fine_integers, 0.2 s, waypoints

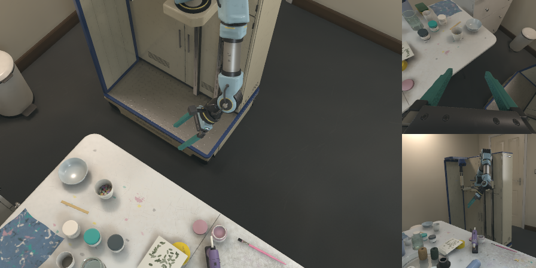R 431 -605 197, -47 -48 -74, -71 70 0, 80. Camera 836 -1128 1400, -25 42 -87, 83 56 3
43146,-60546,19742,9449,-22453,3620,8000

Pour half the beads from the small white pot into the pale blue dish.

40603,-64995,18004,9950,-21617,4314,8000
